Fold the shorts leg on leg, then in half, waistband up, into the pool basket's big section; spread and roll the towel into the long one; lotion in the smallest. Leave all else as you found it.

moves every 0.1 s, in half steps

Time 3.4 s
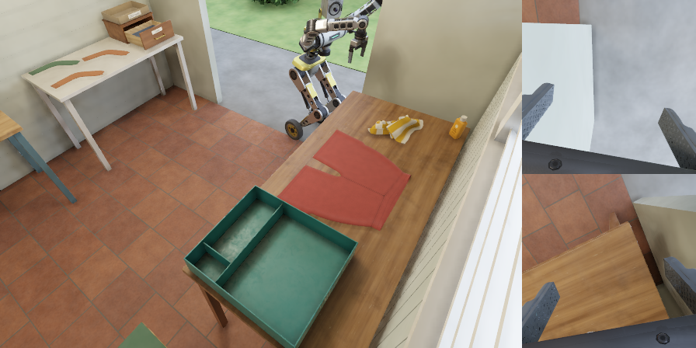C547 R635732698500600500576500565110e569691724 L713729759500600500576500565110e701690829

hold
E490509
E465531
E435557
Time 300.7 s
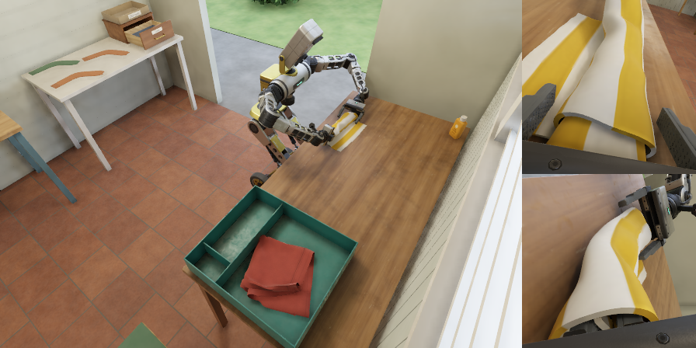C547 R590782589555541573537410523012e499721546 L616788622444534425420499560106e634752732

hold
L500498500500500500497
hold
L500500500500500500497
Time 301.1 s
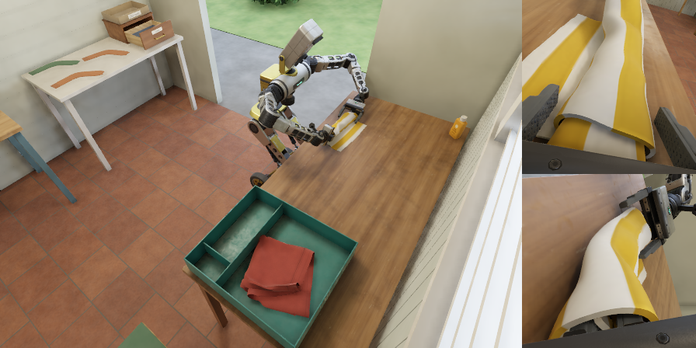C547 R590782589555541573537410523012e499721546 L616788622444534425420499560100e634752732

hold
L500500500500500500497
hold
L500500500500500500497
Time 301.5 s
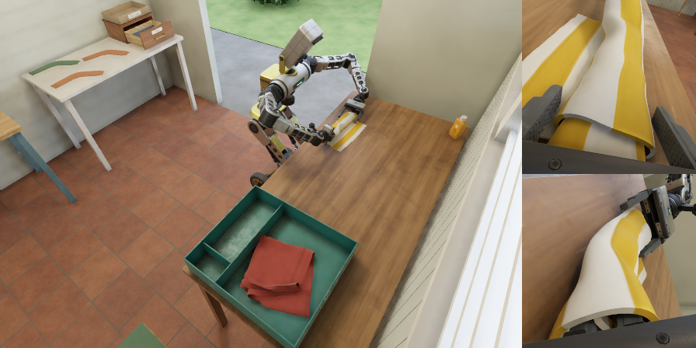C547 R590782589555541573537410523012e499721546 L616788622444534425420499560094e634752732

hold
L500500500500500500497
hold
L500498500500500500497
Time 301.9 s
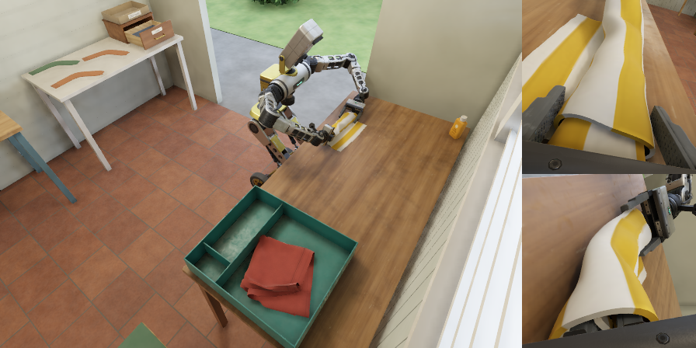C547 R590782589555541573537410523012e499721546 L616788622444534425420499560088e634752732

hold
L501500502500500500497
hold
hold
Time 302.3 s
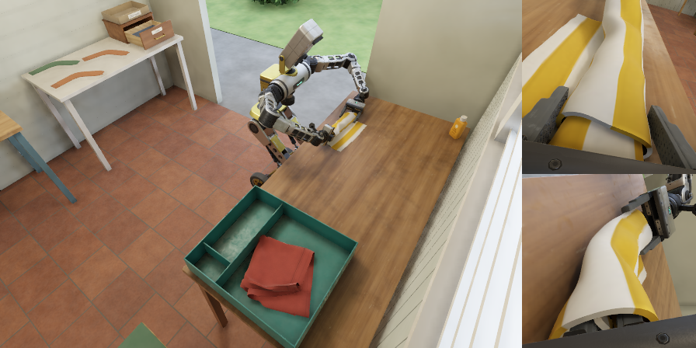C547 R590782589555541573537410523012e499721546 L617788622444534425420499560082e634752732

L500500500500500500497
hold
L500498500500500500497
hold
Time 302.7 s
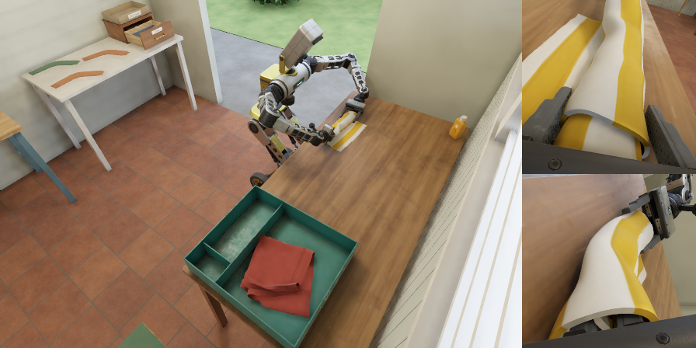C547 R590782589555541573537410523012e499721546 L617788622444534425420499560076e634751732

L500500500500500500497
hold
hold
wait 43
L500500500500500500497
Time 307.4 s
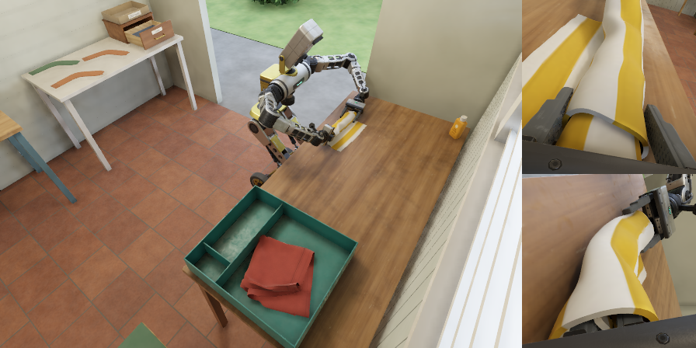C547 R590782589555541573537410523012e499721546 L617788622444534425420499560073e634751732

L500498500
L500498500500500500497
hold
L500500500500500500497
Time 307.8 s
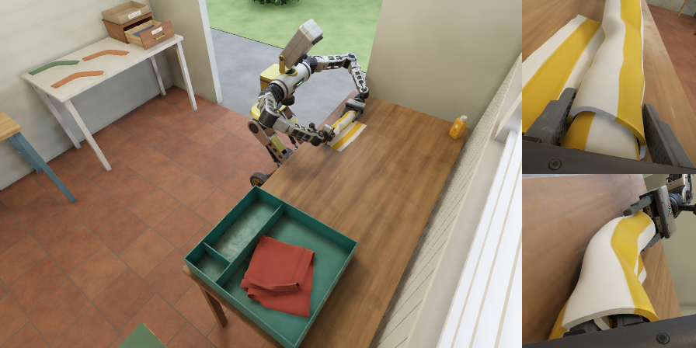C547 R590782589555541573537410523012e499721546 L617788622444534425420499560068e634751732

hold
L500500500500500500497
hold
L500500500500500500497
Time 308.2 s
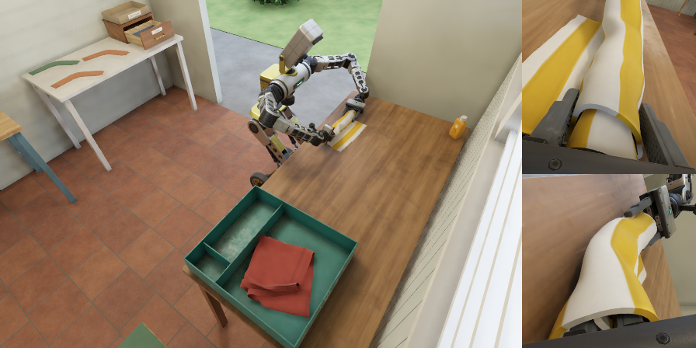C547 R590782589555541573537410523012e499721546 L617788622444534425420499560062e634751732

L500496500
L500492500500500500497
L500492500498500501500
L500492500498500501497
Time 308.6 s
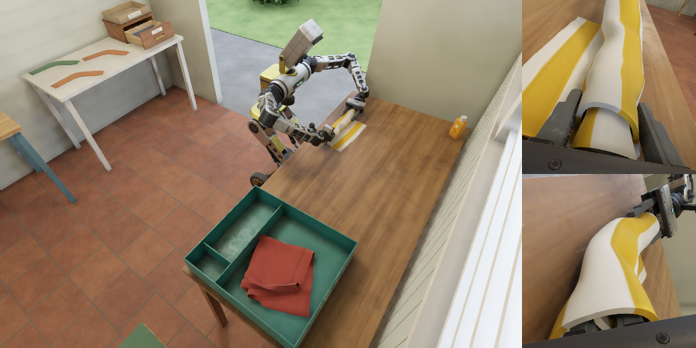C547 R590782589555541573537410523012e499721546 L617786622443533425420499560056e634751732

L500492500
L500490500498500501497
L500492500
L500494500500500500497
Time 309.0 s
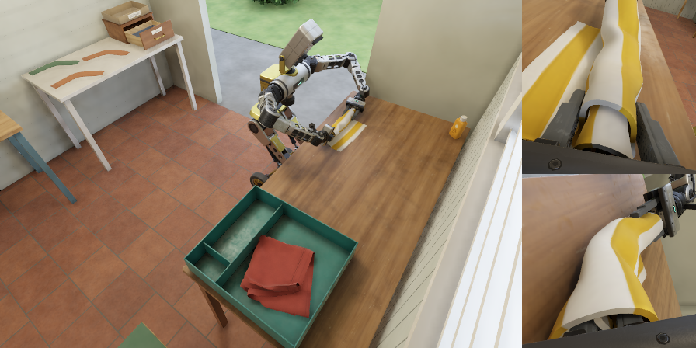C547 R590782589555541573537410523012e499721546 L617785622443532424420499560050e634751733

L500494500
L500494500500500500497
hold
L500498500500500500497
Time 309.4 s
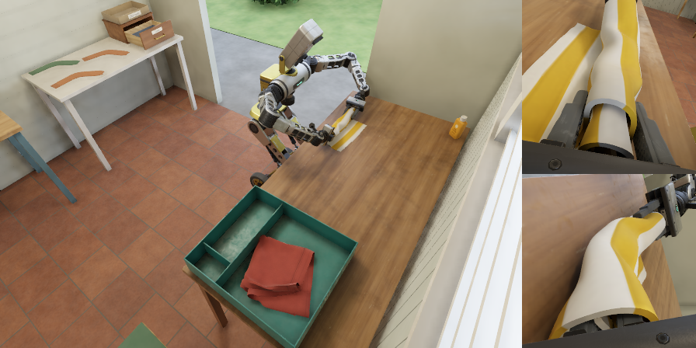C547 R590782589555541573537410523012e499721546 L617784622443533424420499560044e634750733

hold
L500500500500500500497
hold
L500500500500500500497
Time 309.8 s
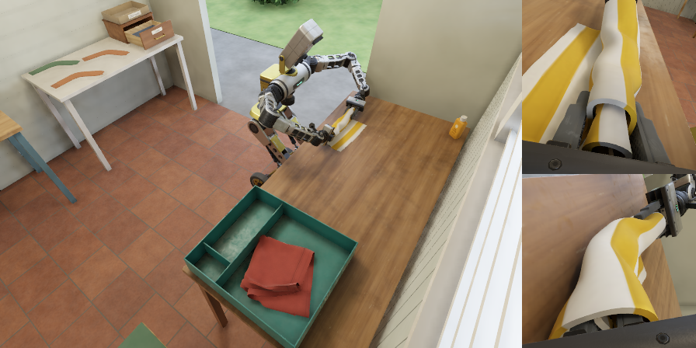C547 R590782589555541573537410523012e499721546 L617784622443533424420499560038e634750733

hold
L500500500500500500497
hold
L500500500500500500497
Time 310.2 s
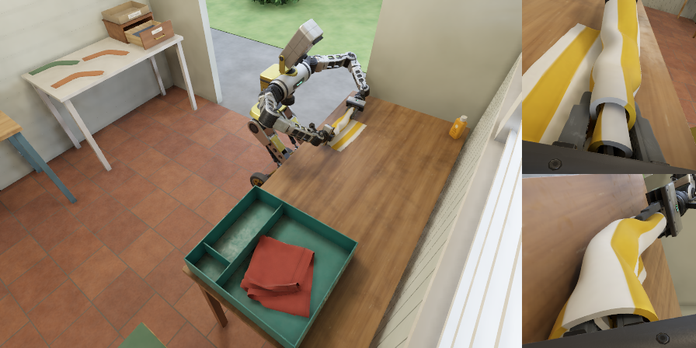C547 R590782589555541573537410523012e499721546 L617784622443533424420499560032e634750733

hold
L500500500500500500497
hold
L500500500500500500497
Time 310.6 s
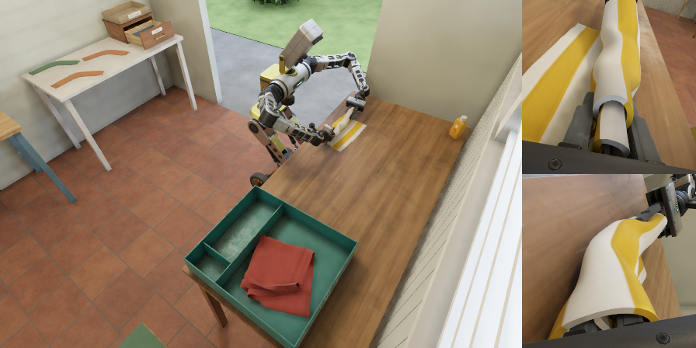C547 R590782589555541573537410523012e499721546 L617784622443533424420499560027e634750733

hold
L500500500499500498500
L498498501499500498494
hold
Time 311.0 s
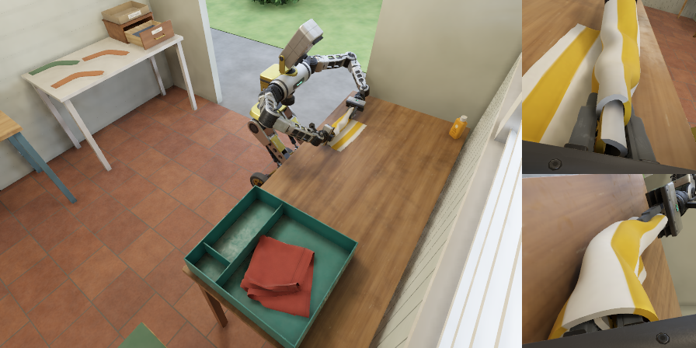C547 R590782589555541573537410523012e499721546 L617784622444533424420500560020e634750733

L500498500500500500490
L500500500500500500490
L500500500500500500497
L500500500
L500500500500500500495
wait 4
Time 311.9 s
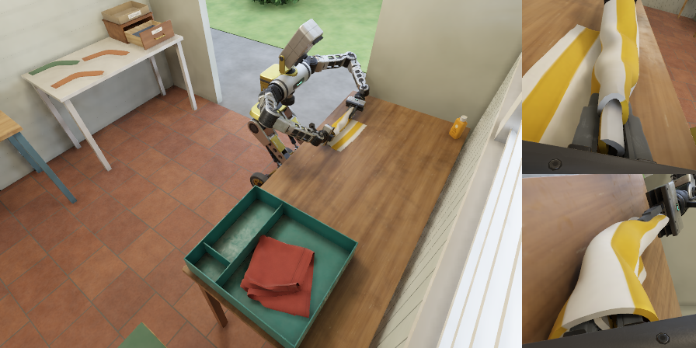C547 R590782589555541573537410523012e499721546 L616783622444533424420500560017e634750733

R500500500499498498510
R500500500498498497507
R500500500498498497500
R500500500498498497497
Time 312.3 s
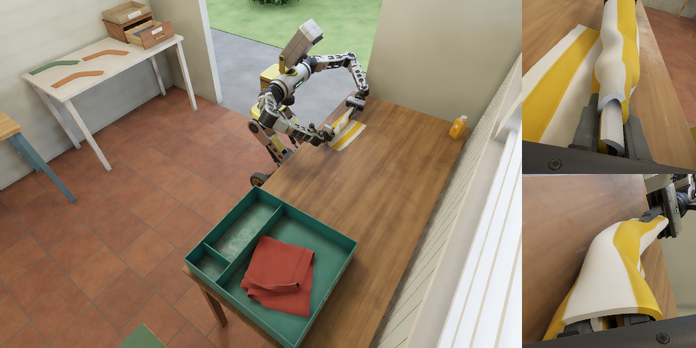C547 R590782589554541573535409524018e499721546 L616783622444533424420500560017e634750733

hold
R499500498
R494500492499500498500
R489500486
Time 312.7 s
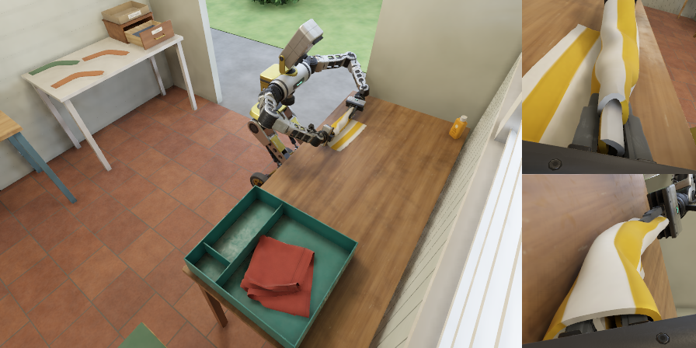C547 R589782588555541573533409525018e498721546 L616783622444533424420500560017e634750733

R487498482496498498500
R487498482
R488498481
R487500480499498498500 L503500500
